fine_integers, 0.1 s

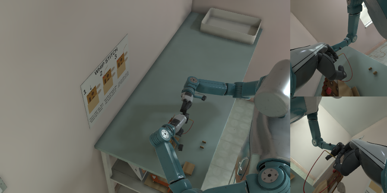R 439 -120 206, 9 84 -53, -1 53 85, 0, tips 18 39 106, 19 51 108, 7 45 63. L 422 -77 194, -23 -46 -86, 20 84 -50, 17, tips 17 -25 106, 17 -69 107, 7 -44 74. Base. Camera 351 828 1339, 19 -66 -72, -96 -27 0
43900,-11978,20626,500,26708,14784,0,1822,3865,10611,1928,5062,10775,685,4484,6276,42171,-7687,19446,-3769,-28466,7486,1668,1725,-2484,10605,1718,-6902,10735,662,-4402,7374,0,0,0

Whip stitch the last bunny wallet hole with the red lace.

44945,-10505,17722,902,27398,15188,22,1873,4410,10303,2011,4519,10481,685,4490,6273,41991,-8883,19447,-3760,-28465,7494,1670,1738,-2418,10681,1715,-6907,10730,663,-4366,7340,1,-18,0
